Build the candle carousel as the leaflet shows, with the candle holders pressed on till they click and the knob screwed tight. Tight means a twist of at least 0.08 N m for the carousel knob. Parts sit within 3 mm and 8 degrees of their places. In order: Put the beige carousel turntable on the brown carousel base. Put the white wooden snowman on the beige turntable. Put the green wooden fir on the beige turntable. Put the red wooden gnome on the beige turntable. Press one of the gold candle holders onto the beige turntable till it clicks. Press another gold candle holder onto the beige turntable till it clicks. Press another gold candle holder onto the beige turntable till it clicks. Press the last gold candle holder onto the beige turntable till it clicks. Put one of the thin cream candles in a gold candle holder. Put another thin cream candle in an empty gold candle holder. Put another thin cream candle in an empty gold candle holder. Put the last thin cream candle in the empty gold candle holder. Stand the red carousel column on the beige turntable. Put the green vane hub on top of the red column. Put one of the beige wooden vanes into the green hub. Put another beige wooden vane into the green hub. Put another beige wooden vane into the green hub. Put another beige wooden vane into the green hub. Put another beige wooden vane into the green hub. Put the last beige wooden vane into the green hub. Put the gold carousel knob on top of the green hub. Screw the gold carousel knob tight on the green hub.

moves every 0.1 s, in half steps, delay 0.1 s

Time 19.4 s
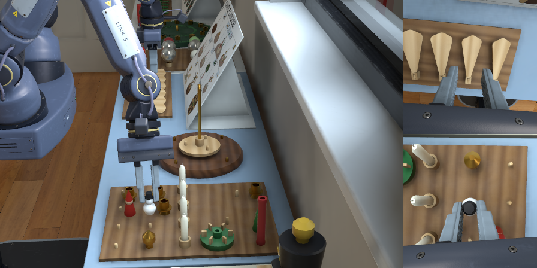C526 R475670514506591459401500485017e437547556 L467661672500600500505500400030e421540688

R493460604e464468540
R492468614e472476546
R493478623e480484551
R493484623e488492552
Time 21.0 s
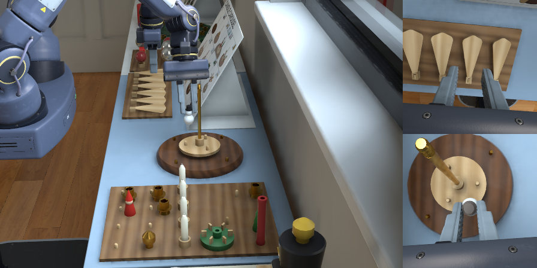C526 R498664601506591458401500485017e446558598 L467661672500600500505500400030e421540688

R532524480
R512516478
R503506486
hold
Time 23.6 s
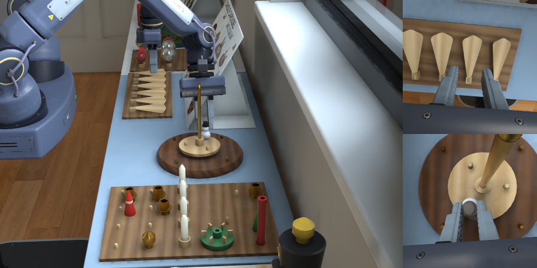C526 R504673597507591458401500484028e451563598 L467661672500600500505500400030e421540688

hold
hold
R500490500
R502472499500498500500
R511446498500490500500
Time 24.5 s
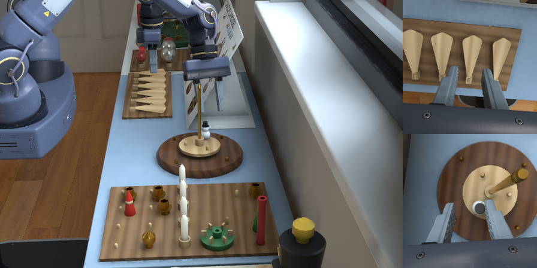C526 R511656597514591460406500466038e446555591 L467661672500600500505500400030e421540688

R562458444500448500500
R551476416500456500500
R538490393499468498500
R528502380499476498500e503496420
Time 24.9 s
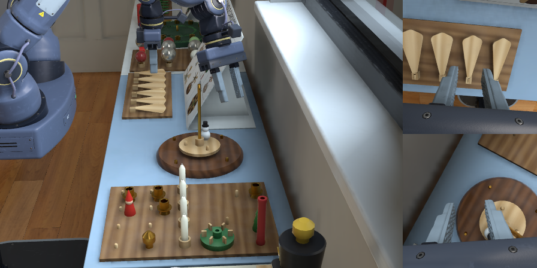C526 R523649584527591467423500436038e446552577 L467661672500600500505500400030e421540688

R518510379500484500500
R514514377502488499500
R510516378502492499500
R508518379500494500500
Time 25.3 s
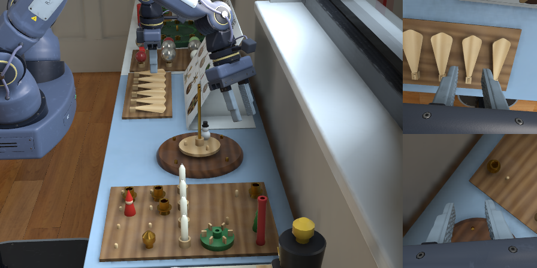C526 R528651559531591471431500427038e446553561 L467661672500600500505500400030e421540688

R508520379500494500500
R507524377499494498500
R507526380499496498500
R507532384500496500500
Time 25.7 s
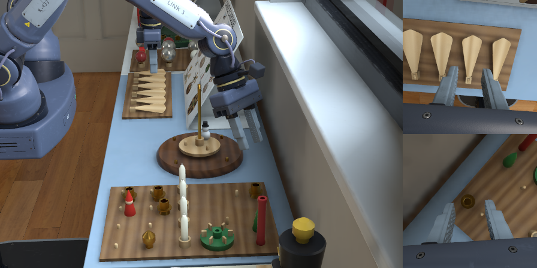C526 R529656533532591472434500425038e447557549 L467661672500600500505500400030e421540688

R507538389500496500500
R506542406500496500500
R504542429499496498500
R502538451
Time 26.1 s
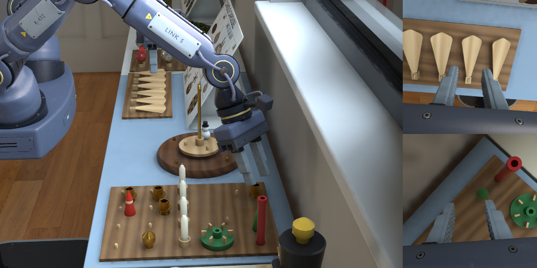C526 R531665512532591473437500423038e450566537 L467660672500600500505500400030e421540688

R499530477
R500518493
R498508501500500500500
hold
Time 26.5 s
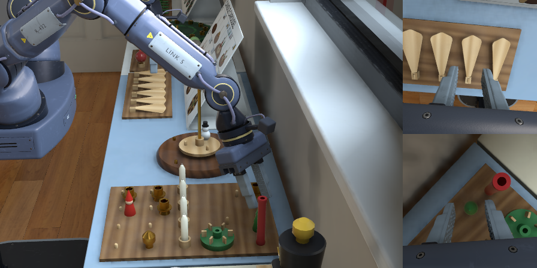C526 R532670507533591473437500422038e451569536 L467660672500600500505500400030e421540688

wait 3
R498496501
hold
R499496503
hold
hold
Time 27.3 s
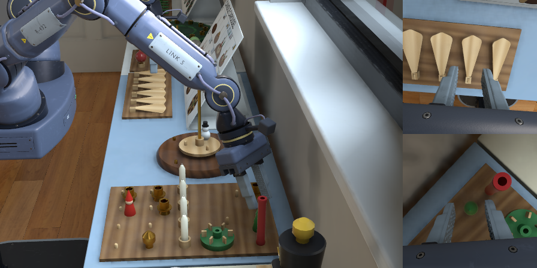C526 R532670507533591473437500422038e451569536 L467660672500600500505500400030e421540688

hold
R497514502
R495532503
R497546502
R497548499e516532495
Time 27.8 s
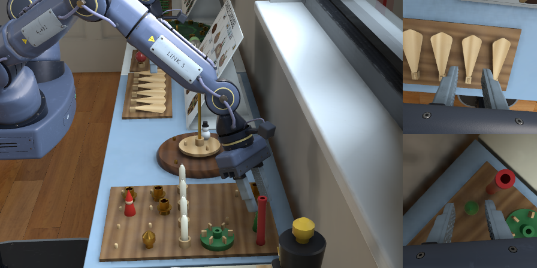C526 R531675507533591474437500422038e454572536 L467660672500600500505500400030e421540688

R497540499
R497528502
R499512503
hold
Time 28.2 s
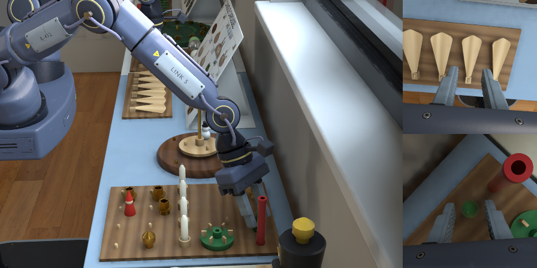C526 R531683507533591474437500422038e456576536 L467660672500600500505500400030e421541688

hold
R498496501500500500478
hold
R498498501
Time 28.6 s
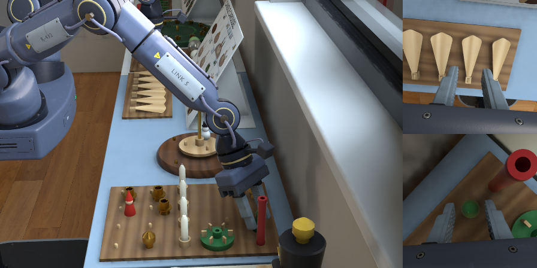C526 R531683507533591474437500422030e456576535 L467660672500600500505500400030e421541688

hold
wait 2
R498496501
R498484501
R498470501
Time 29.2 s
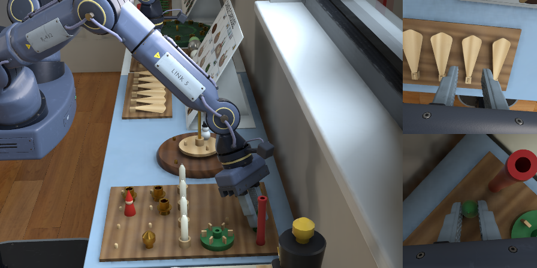C526 R531683507533591473437500422020e455575535 L467661672500600500505500400030e421541688

R498466501
R498472501
R498484501
hold
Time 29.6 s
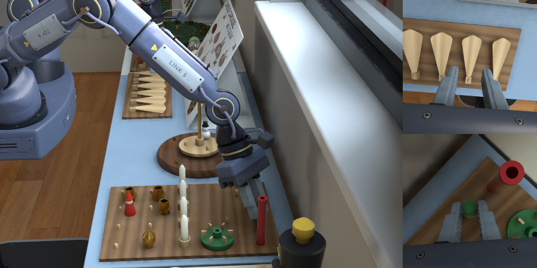C526 R531677507533591473437500422020e453572535 L467660672500600500505500400030e421541688

R498498501
hold
R497496502500498500500
R496494512500486500500
R493490526500472500500
R488486545500452500500
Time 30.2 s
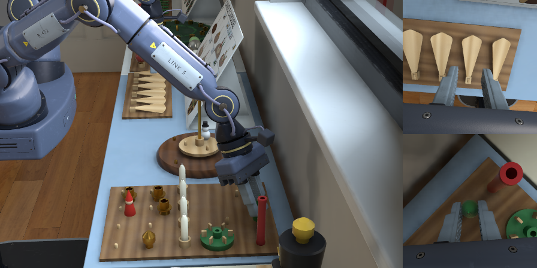C526 R531676509534591476442500418020e452571534 L467661672500600500505500400030e421541688

R485480562500434500500
R479478575500418500500
R476476582502412499500
R474478583502410499500
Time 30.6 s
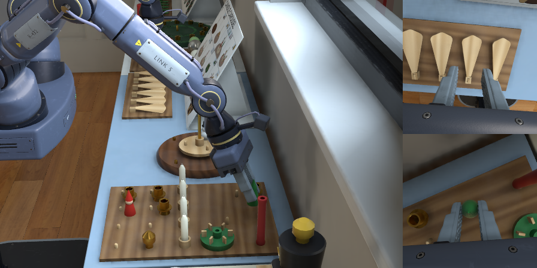C526 R528673522542591494487499401020e442568524 L467660672500600500505500400030e421541688

R472478586500408500500
R470482588500410500500e471538443
R467486590501410502500
R463488587503408501500
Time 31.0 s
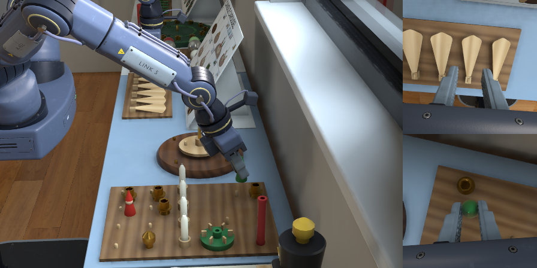C526 R522669540537591520550499413020e435575512 L467660672500600500505500400030e421540688

R461490591503408501500
R458494591500410500500
R457498593500410500500
R457502596500414500500
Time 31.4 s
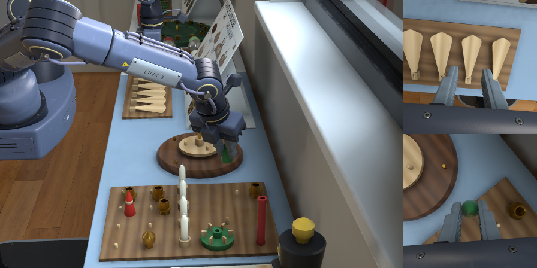C526 R514667558516591539593500462020e439583510 L467660672500600500505500400030e421540688

R458508598500422500500
R465514591500442500500
R475516573500464500500e537526524
R484514550500482500500
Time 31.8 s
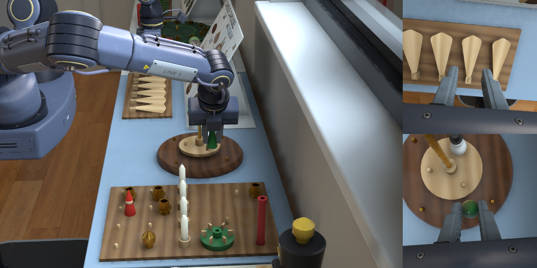C526 R507669577496591542599500510020e447588515 L467661672500600500505500400030e421540688

R492510531
R496504512500500500500
R496500505
R498498501
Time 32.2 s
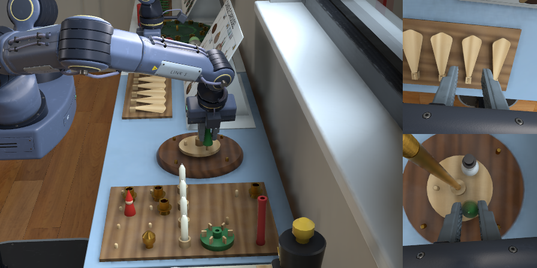C526 R506672583493591542599500516020e449590517 L467660672500600500505500400030e421540688

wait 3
R498500501
R497504502
R497510502
R498514501
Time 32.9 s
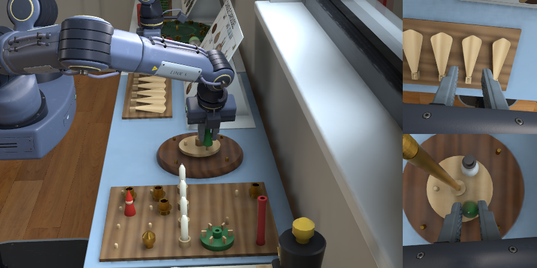C526 R506672583493591542599500515020e449590517 L467660672500600500505500400030e421540688

R498516501
R498514501
R497510502
hold
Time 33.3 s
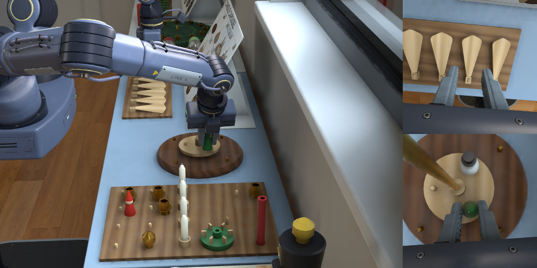C526 R506675583493591542599500515020e450592517 L467661672500600500505500400030e421540688

hold
R498498501500500500520
hold
hold
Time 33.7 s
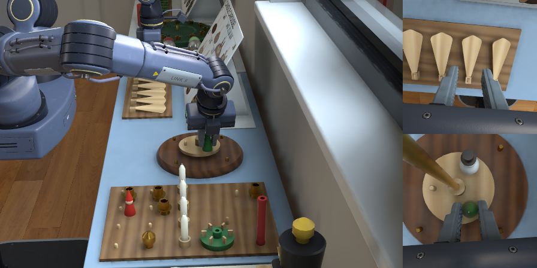C526 R506676583493591542599500515028e450592517 L467661672500600500505500400030e421540688

hold
R499496498
R499486484
R500472467
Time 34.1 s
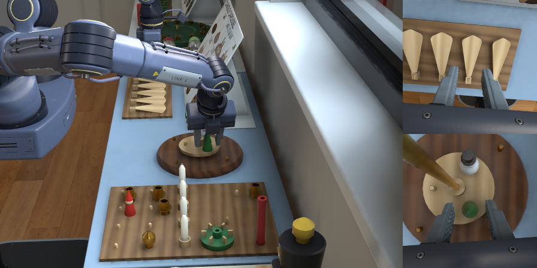C526 R506675582493591542599500515040e450591516 L467661672500600500505500400030e421540688

R493454440500506500500
R480442420500514500496
R458446404500526500500
R438458399500534500500e395446451
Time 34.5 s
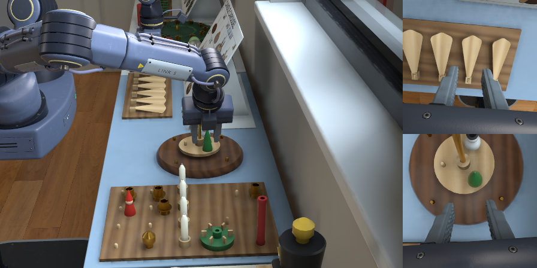C526 R502665566498591542600500505036e437582509 L467661672500600500505500400030e421540688

R422472400500540500500e381446455
R414484403500542500500
R411494405500542500500
R409502406501540502500
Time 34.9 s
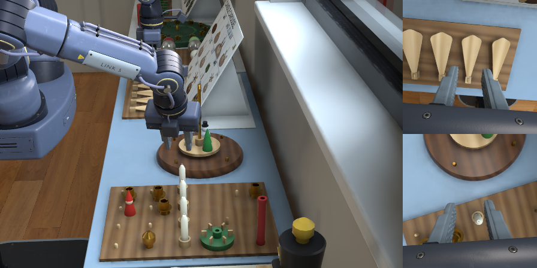C526 R485661545511591541597499475036e412570503 L467660672500600500505500400030e421540688

R412510409501538502500
R413518411500538500500
R427526426500532500500
R447532446500522500500
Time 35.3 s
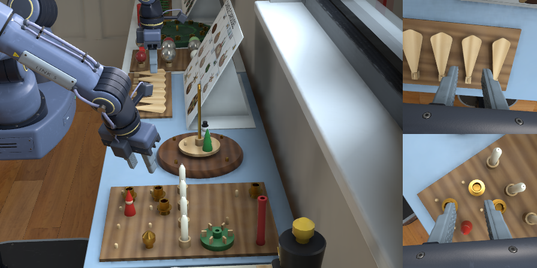C526 R468664527521590537587500451036e393564503 L467660672500600500505500400030e421541688

R468534468498512501500
R484528486498506501500
R493514497
hold
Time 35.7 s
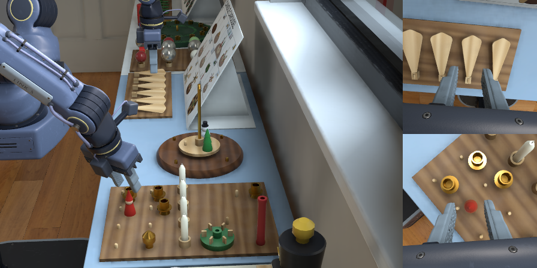C526 R464670523523591536584500446036e391566502 L468661672500600500505500400030e421541688

hold
hold
R497512502
R497526502
R497538502
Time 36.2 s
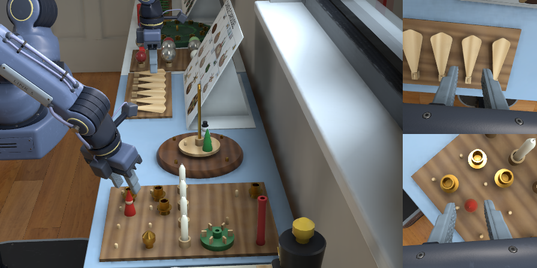C526 R463672523523591535584500446036e391568501 L467660672500600500505500400030e421541688

R498538501
R498532501
R498520501
R498510501
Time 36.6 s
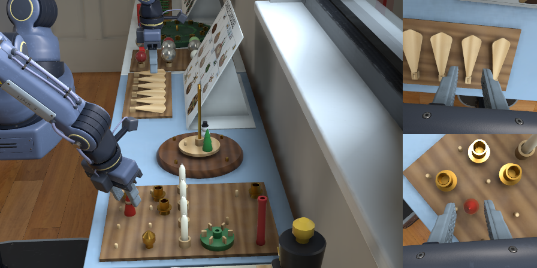C526 R463679523523591536584500446036e394572498 L467660672500600500505500400030e421541688

hold
hold
R498498501500500500476
hold
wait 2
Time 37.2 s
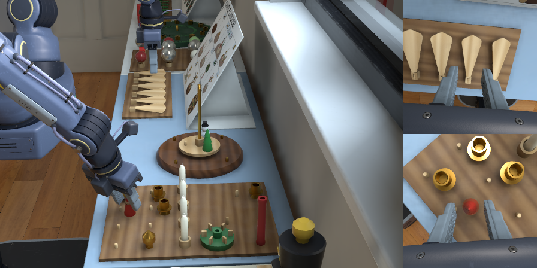C526 R463680523523591536584500446036e394573498 L467660672500600500505500400030e421541688

hold
hold
R498494501
R498482501
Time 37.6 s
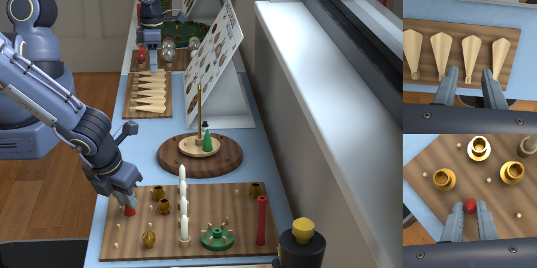C526 R463680523523591536584500446016e394572498 L467660672500600500505500400030e421541688

R498470501
R498468501
R499474503
R498484504
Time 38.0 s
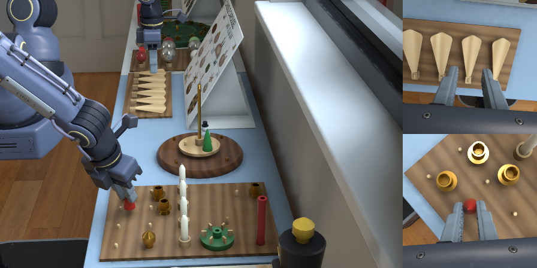C526 R463675523523591535584500446016e392569500 L467660672500600500505500400030e421541688

hold
R498498501
hold
hold
hold
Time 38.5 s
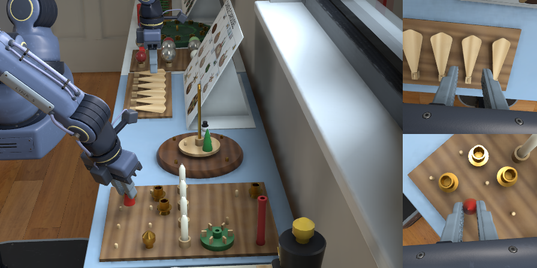C526 R463674523523591536584500446016e392568500 L467660672500600500505500400030e421541688

R502488515500504500500
R509476532500508500500
R519460556500514500500
R528450577500518500500e522452538
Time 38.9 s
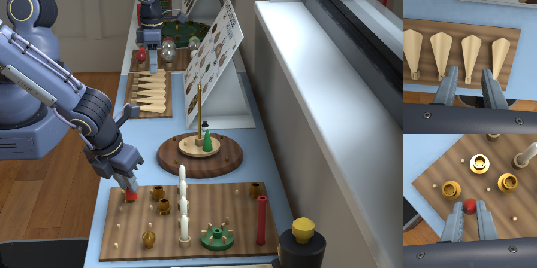C526 R466670529525591534581500441016e394563504 L467660672500600500505500400030e421541688

R532448596499520498500
R535454608499520498500
R536466617502518499500
R536482617502516499500e568474547
